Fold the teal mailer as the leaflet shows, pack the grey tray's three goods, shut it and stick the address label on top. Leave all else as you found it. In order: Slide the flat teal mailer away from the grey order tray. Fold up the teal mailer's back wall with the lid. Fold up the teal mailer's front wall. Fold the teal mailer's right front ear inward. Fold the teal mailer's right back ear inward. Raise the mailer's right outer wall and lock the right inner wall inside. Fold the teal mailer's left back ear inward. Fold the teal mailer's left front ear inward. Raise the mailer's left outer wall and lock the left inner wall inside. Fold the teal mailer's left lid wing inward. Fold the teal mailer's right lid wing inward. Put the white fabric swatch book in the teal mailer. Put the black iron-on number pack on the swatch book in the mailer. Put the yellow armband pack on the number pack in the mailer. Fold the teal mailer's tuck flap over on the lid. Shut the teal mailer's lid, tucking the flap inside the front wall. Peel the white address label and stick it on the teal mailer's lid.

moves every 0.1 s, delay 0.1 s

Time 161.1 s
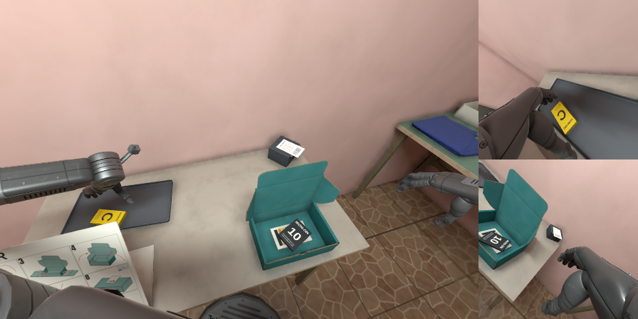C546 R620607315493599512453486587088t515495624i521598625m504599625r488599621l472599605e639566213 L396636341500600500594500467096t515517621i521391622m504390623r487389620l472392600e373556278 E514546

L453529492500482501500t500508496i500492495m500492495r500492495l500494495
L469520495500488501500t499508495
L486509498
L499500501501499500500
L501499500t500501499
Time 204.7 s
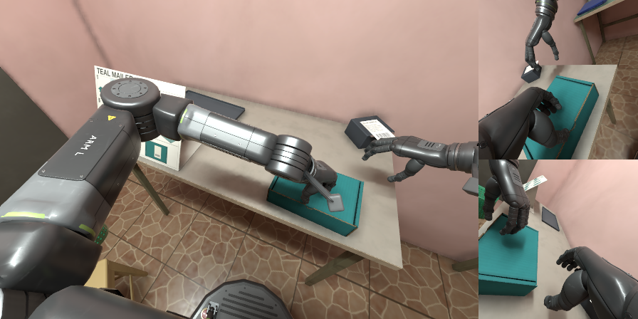C549 R601604332484596524442471576067t515507625i521588626m504589625r488588622l473585610e628592232 L552611317506600497411504454040t515480625i521425625m504425625r487424622l473422609e451551329 E514546

R515493483508513507500t501513499i500494500m500498500r500496500l500502498 L490487527502521499500t500496500i500504500m500505500r500505500l500504500e482486499
R508495490t500501500i500498500m500496500r500497500l499503498 L490486526502521499500t500496500i500504500m500505500r500505500l500504500e486491499
Rt500502500i500495500m500495500r500497500l499503498 L490486526501520499500t500495500i500504500m500505500r500505500l500504500e489499499
R499499500t500505500i500497500m500498500l499501498 L490486527502520499500t500495500i500504500m500505500r500505500l500505500
R498500500500500500500t501519497i500491499m500497499 L489487527502521500500t500495500i500504500m500505500r500505500l500505500
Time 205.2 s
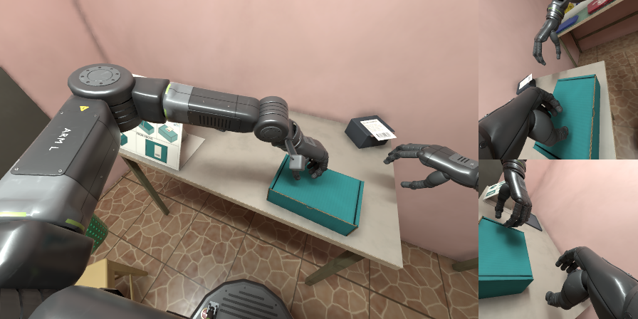C549 R607601326480591537458458581055t515512625i521583626m504582626r488582622l473582611e630590216 L547605330506600497401506485028t515475625i521431625m504433625r487432622l473428609e442546329 E514546

Rt500502500i500498500m500498500l499503498 L489488525502521500500t500495500i500504500m500504500r500504500l500505500
R499499499t499494500i500501500m500499500l499500499 L489487525502521499500t500495500i500504500m500505500r500505500l500505500
Rt499489501 L490487525502521499500t500495500i500504500l500505500
L492489520501517499500t500499500i500501500m500501500
L495493510501510500500t500493498i500503499m500502499
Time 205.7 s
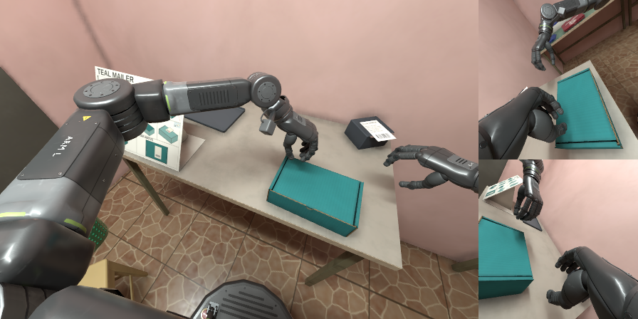C549 R607602326480591537458458581050t515515624i521580625m504580625r488582622l472583609e629591216 L543600342507600498402507519014t515468625i521438625m504440625r487439622l473436609e442553329 E514546

Lt500499500i500502500m500501500
hold
hold
Lt500501500m500499500
hold
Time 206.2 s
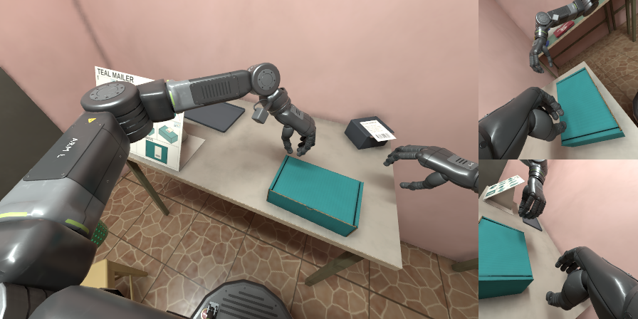C549 R607602326480591537458458581052t515514625i521580625m504580625r488582622l472582609e629591216 L542598345506600498404507527010t515466625i521440625m504441625r487440622l473438609e444554329 E514546

R505501507503503500500t500503500i500499500m500499500r500497500l500498500 L499499500
R517504521507507501500t501508499i500496500m500498500
R527506533511511503500t500504500i500495500m500496500r500495500l500496500
R531507538513513503500t500509499i500495500
R532507539514513503500t499500500i500498500l500497500
R532507539514514503500t500501500i500498500r500497500l501497500
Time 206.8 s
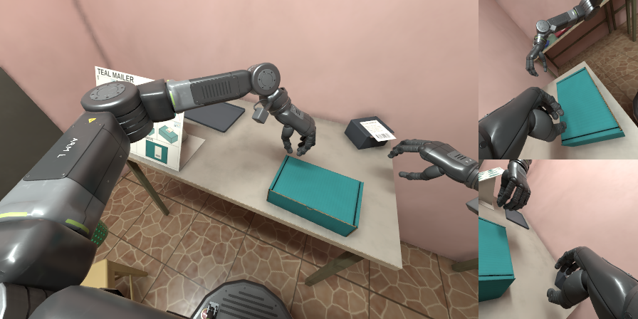C549 R616604337483585549469448579042t515520624i521575625m504577625r488577622l472579609e626597221 L542598345506600498404507527011t515466624i521440625m504440625r487440622l473438609e444554329 E514546

R532507539514514503500t501510498i500493499m500496499r500495500l501495500
R531507539514514503500t500500501i500498500m500498500r500498500l500497500
R531507539514513503500t500502500i500496500m500495500r500495500l500495500
R531507539513513503500t499499501m500496500
R527510535513512502500t500502500i500496500m500495500r500495500l500496500
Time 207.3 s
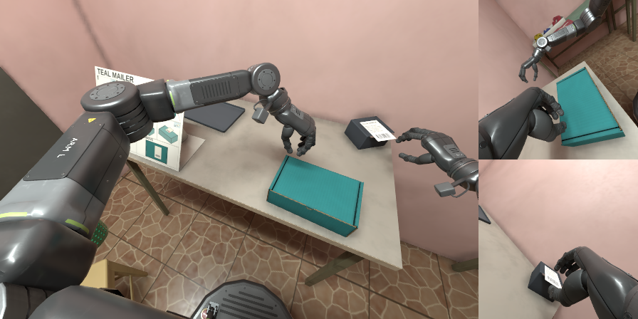C549 R632607356491571570489430570033t515524624i521571625m504573625r488572622l472573609e616607235 L542598345506600498404507527011t515466624i521440625m504440625r487440622l473438609e444554329 E514546

R519516528512509501500i500499500m501500500l500498500
R510523520511506501500t501511498i500494499m500498500
R503528514511503500500t500502500i500499500m500499500
R498524509508501500500t501509498i500495499m500496499
R497514504t499495501i500502501m500499500
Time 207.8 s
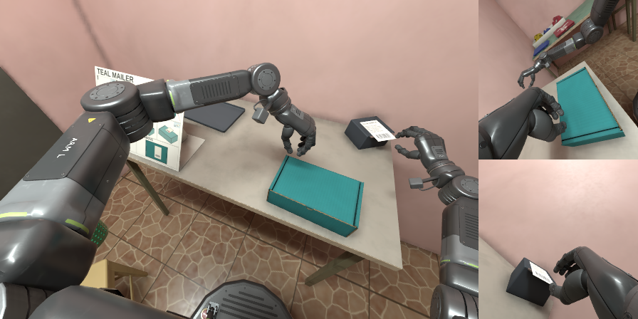C549 R641616369498557582499418557021t516531623i521565625m504569625r488568622l472570609e603613251 L542598345506600498404507527011t515466624i521440625m504440625r487440622l473438609e444553329 E514546

hold
hold
hold
Rt500499500
hold
R499497499501500500500
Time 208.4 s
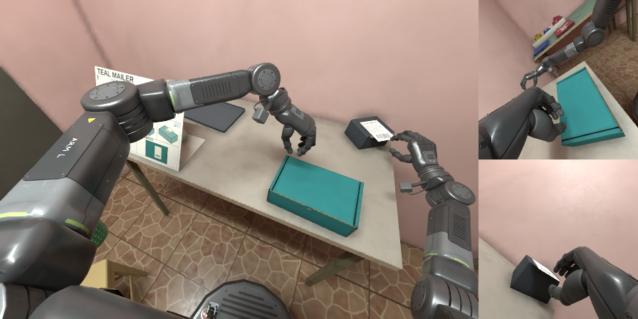C549 R640620371499554584499416554026t515526624i521567626m504568625r488567622l472570609e599613255 L542598345506600498404507527011t515466624i521440625m504440625r487440622l473438609e444553329 E514546

hold
hold
hold
R497500510
R495501520500501500500
R493500524
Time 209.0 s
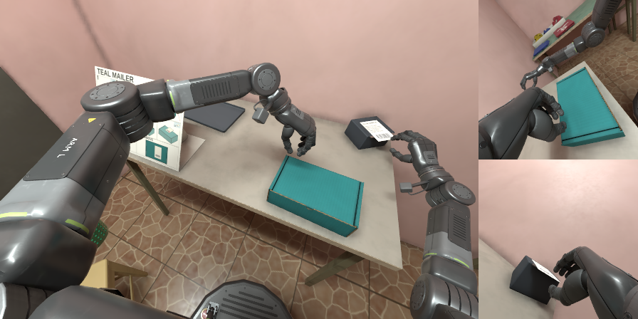C549 R640620371499553585499415553026t515526624i521567626m504568625r488567622l472570609e599613256 L542598345506600498404507527011t515466624i521440625m504440625r487440622l473438609e444553329 E514546

R494499520
R496498515
R496498513
R497498508
R498498504
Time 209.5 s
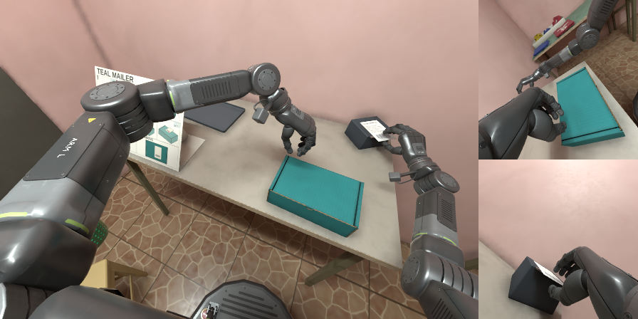C549 R638620381499553585500415553026t515526624i521567626m504568625r488567622l472570609e597608265 L542598345506600498404507527011t515466624i521440625m504440625r487440622l473438609e444553329 E514546

R499498500
Rt500503500i500496499m500498500r500496500l500497500
Rt500505500i500494499m500496500r500494500l500495500
Ri500494500m500496500l500495500
Rt500504500m500496500r500494500l500495500
